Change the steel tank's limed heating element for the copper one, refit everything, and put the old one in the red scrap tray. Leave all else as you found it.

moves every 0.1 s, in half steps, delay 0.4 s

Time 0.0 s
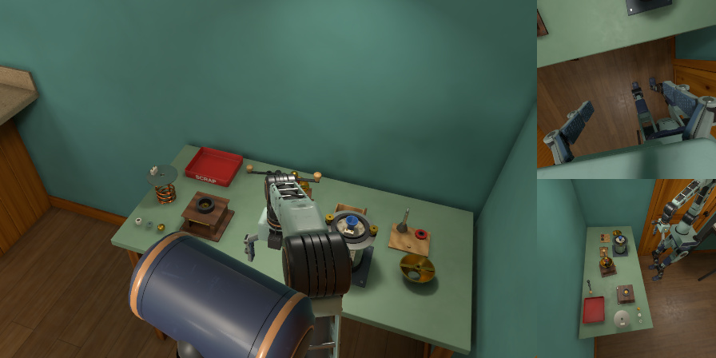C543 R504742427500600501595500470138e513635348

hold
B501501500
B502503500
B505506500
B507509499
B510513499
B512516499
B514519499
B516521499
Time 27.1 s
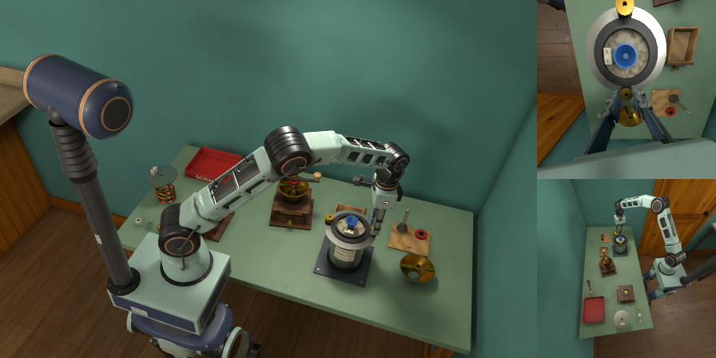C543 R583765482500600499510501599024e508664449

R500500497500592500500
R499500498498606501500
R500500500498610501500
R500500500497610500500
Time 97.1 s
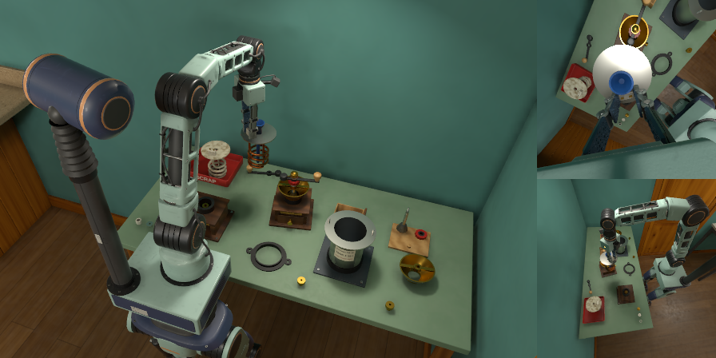C543 R486717542499600500549501413029e449636464

R587494436500480497500
R587496436502480499500
R586498432500478497500
R584502431499478498500
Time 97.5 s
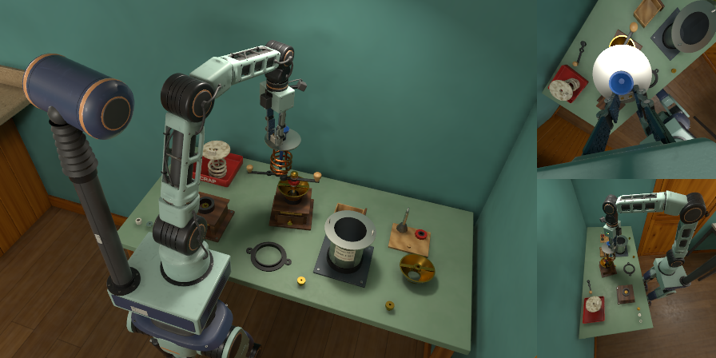C543 R506715530499600500562501421029e453636462

R582502430499480498500
R580506429500480500500
R580510426502478499500
R579514427500478497500
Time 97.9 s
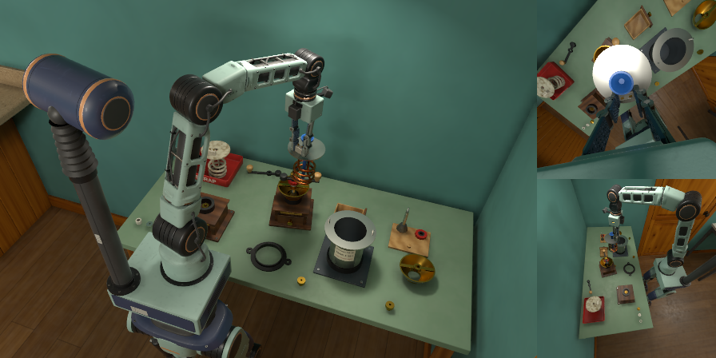C543 R525714516499600500573501432029e458636461

R579518427500480497500
R572530429499480498500
R566544434499480498500
R549560451500482497500
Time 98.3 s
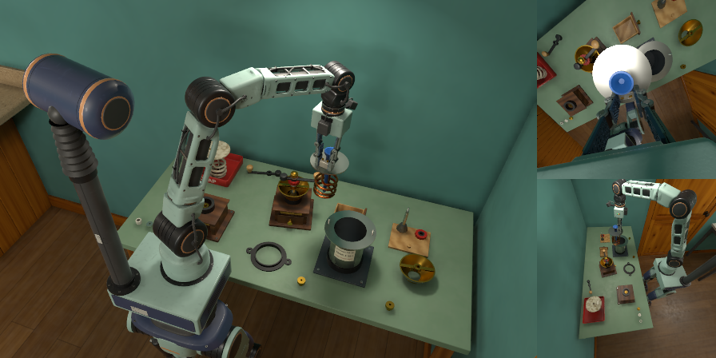C543 R545716498499600500585501447029e468639461

R531570471500484497500
R511570488
R500566497
R497564500
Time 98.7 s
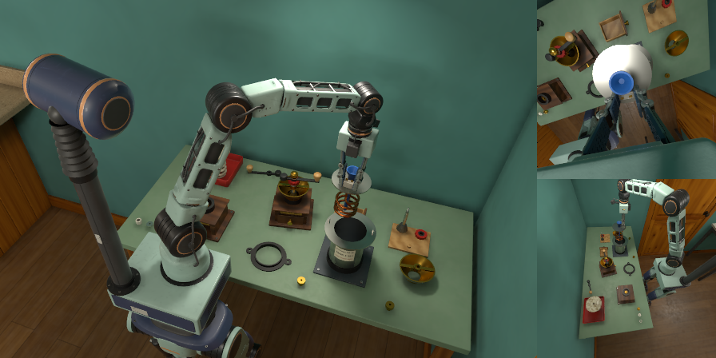C543 R560725483499600500592501460029e478643461

R498564501
R500564500
R500564500
R499564498
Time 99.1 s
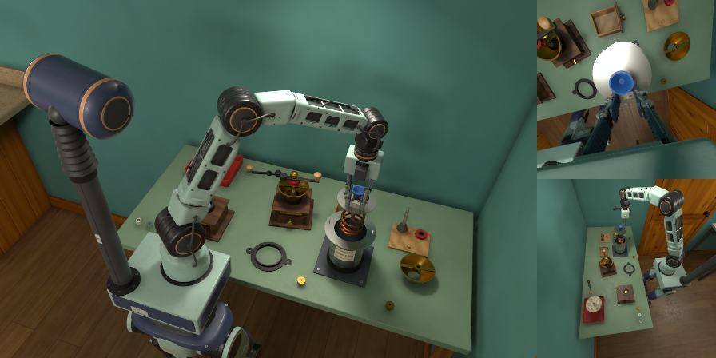C543 R563740480500600500594500465029e481646462

R497564500
R498556501
R497546500
R499524498
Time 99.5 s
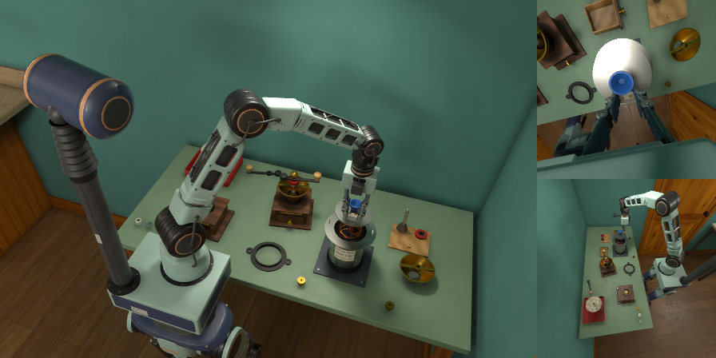C543 R563755481500600500594500465029e486649464

hold
hold
R500498500
hold
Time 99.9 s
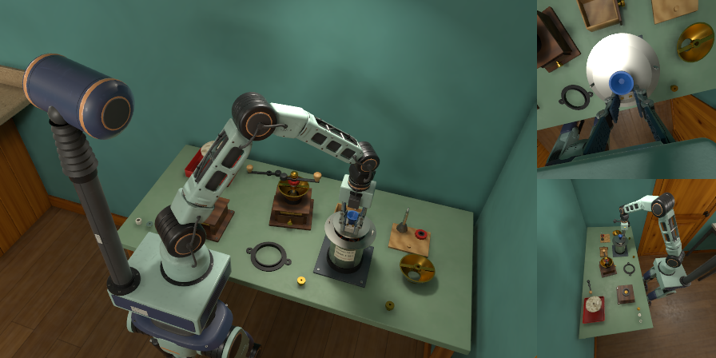C543 R563766481500600500594500465029e489652466

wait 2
R500500500
R500502500
R499506498
R499508498
R500508500
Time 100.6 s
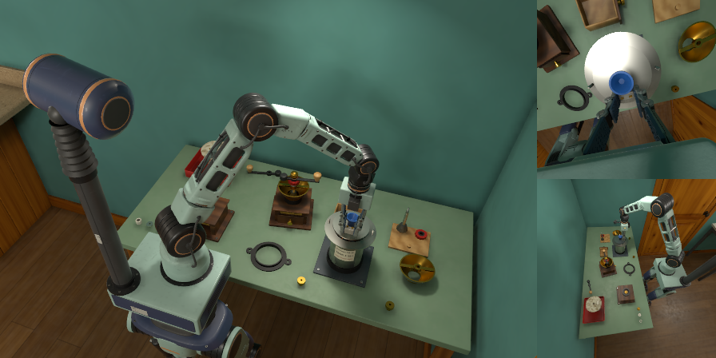C543 R563767481500600500594500465029e489652466

R500508500
R500510500
R500508500
R500506500
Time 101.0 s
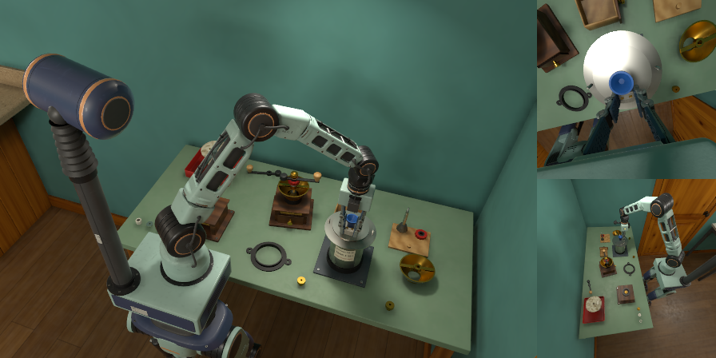C543 R563768480500600500594500465029e490652466

R500504500501500502500
hold
hold
R500498500500500500500
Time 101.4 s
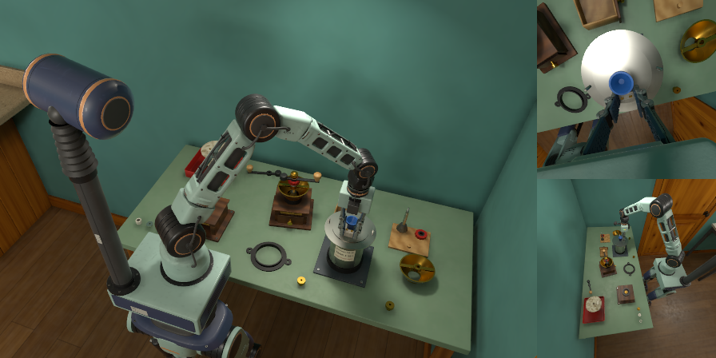C543 R563770480501600500594499465029e491653466

hold
hold
hold
R500500500500500500515
hold
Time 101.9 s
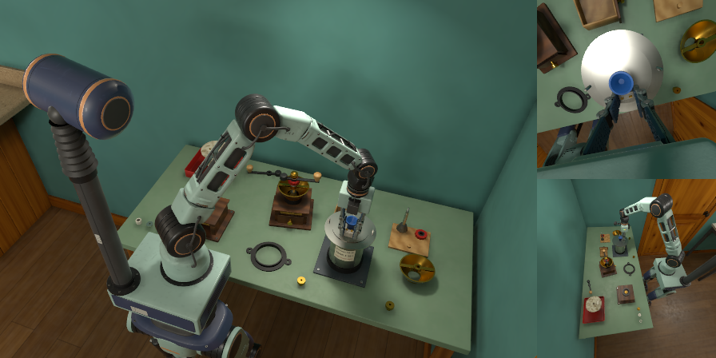C543 R563770480501600500594499465029e490653466

hold
hold
R500492500
R500468500
R494444502501496502507
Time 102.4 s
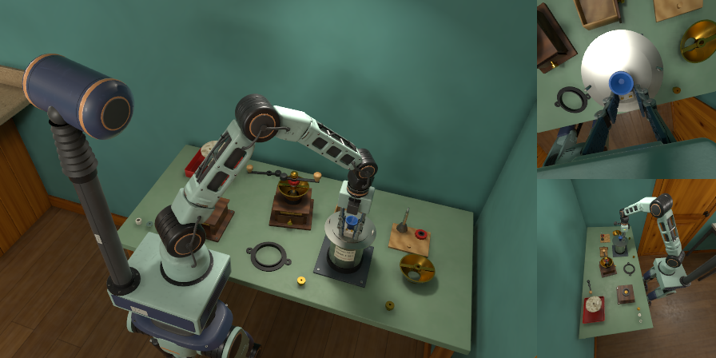C543 R563770480501600500594499465041e491653466

R475424506501488502500
R448426510500480500518
R418450516498474501500
R397478521498470501513
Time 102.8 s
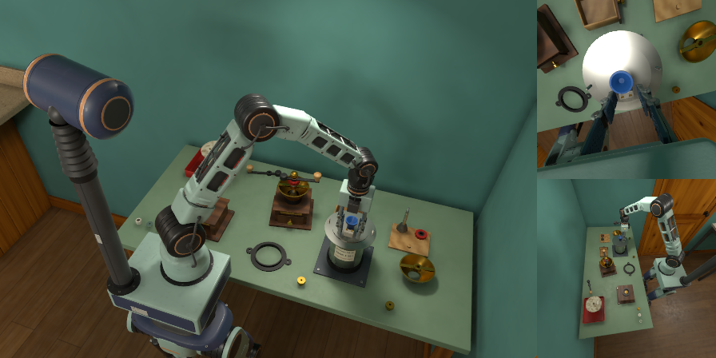C543 R563766480501600500594499465044e488650465

R391496523500470500500
R390504521501470502516
R392512520500470503500
R395522521500470503516
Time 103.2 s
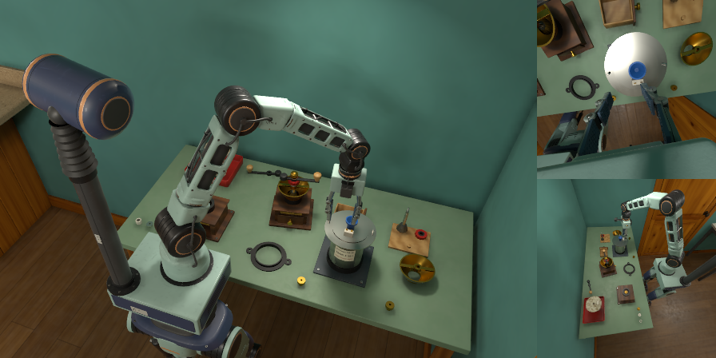C543 R549753483500600500598500481064e473641460

R399538520500470503500
R408554519500470503517
R421572517501470502500
R435586512500470500513
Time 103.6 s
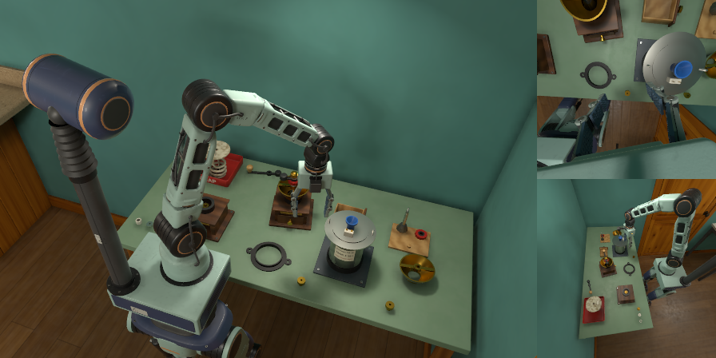C543 R528754487501600500600499501084e462636455

R450598509500470500500
R463604507501470502500
R475606503501470502500
R484600502501472502500
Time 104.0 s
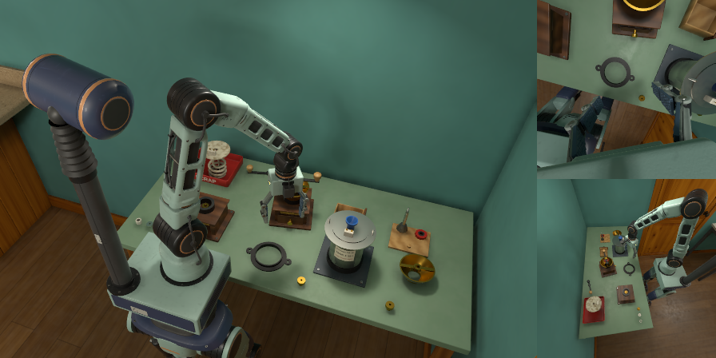C543 R507768492500600500597499526108e458636457

R491584501500476500500
R497562500500484500500
R500528500502492499500
R500506500
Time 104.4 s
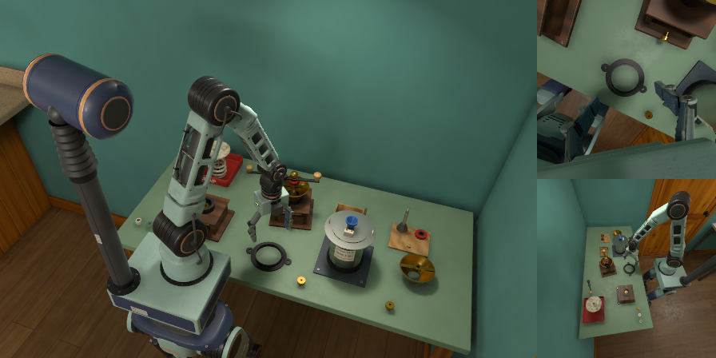C543 R500791493500600500588500548114e472644470

R500498500
hold
hold
hold
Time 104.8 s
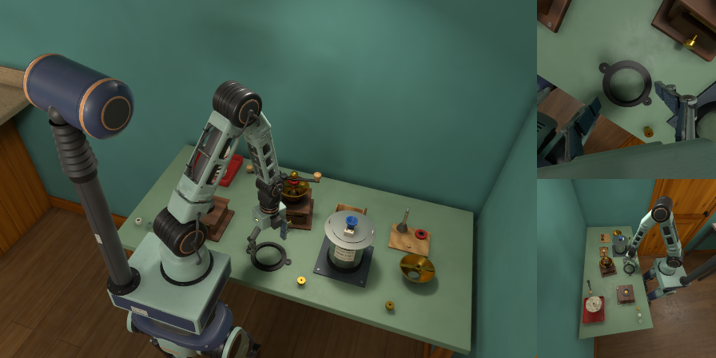C543 R499802493500600500583500556114e479649475

hold
R502518499
R502536499
R502544499
R500542500
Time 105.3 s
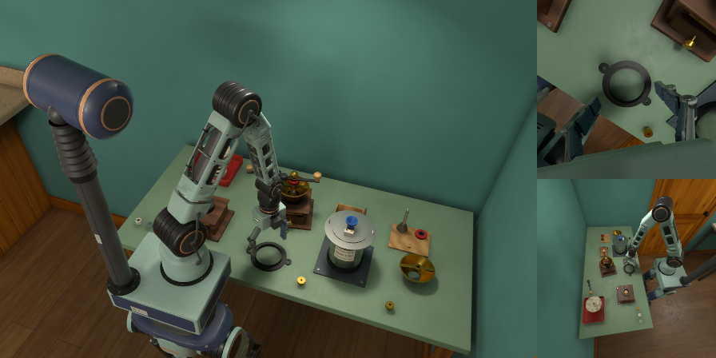C543 R499802493500600500583500556114e479649475

R500536500
R500528500
R499516498
R500506500
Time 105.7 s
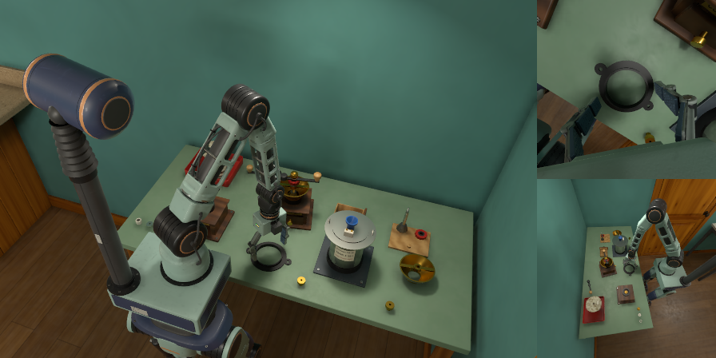C543 R499809493500600500583500556114e483653478

hold
R500500500500500500479
hold
hold
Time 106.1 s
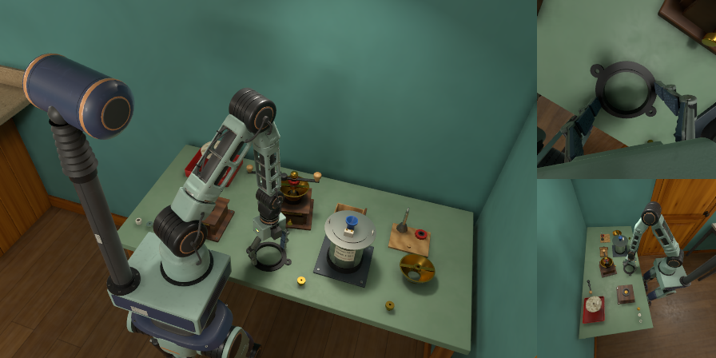C543 R499814493500600500583500556114e487658482

hold
hold
hold
hold
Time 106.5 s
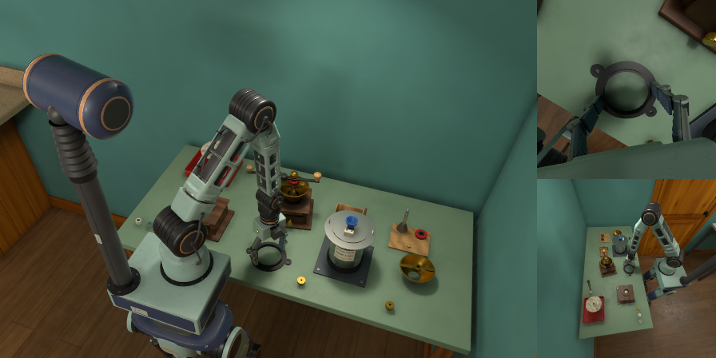C543 R499814493500600500583500556098e487658482

hold
R500476500
R500450500
R500422500
R501406502
R501398502
R504394499
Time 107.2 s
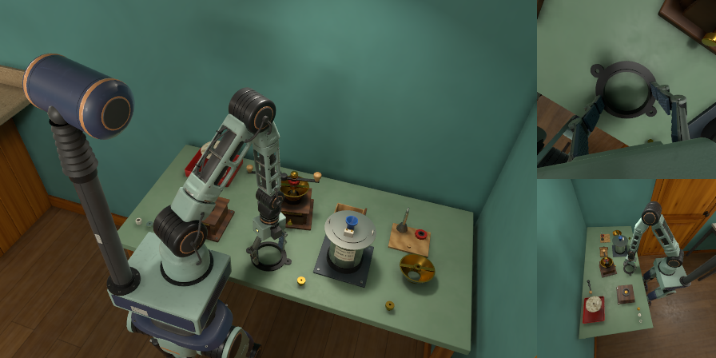C543 R499812493500600500583500556098e486657481

R512394496
R521396492
R534402489
R549408483
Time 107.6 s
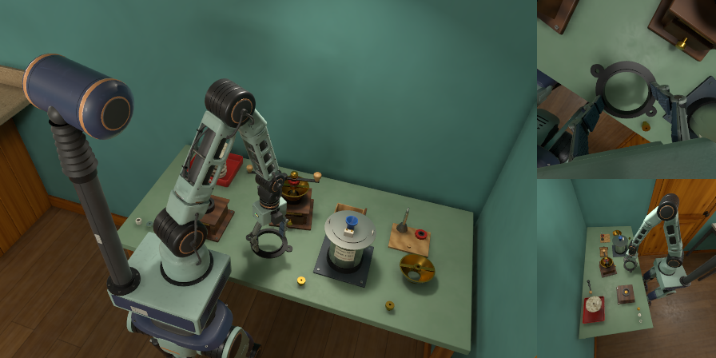C543 R499793493501600500583499556098e473643468

R565418478
R579432476
R590450478
R598462480
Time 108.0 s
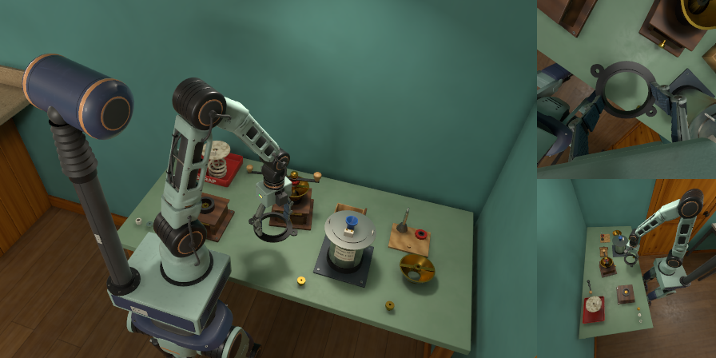C543 R505768491501600500583499556098e456635452

R602474485500500500500
R606484491
R608492500
R609496509
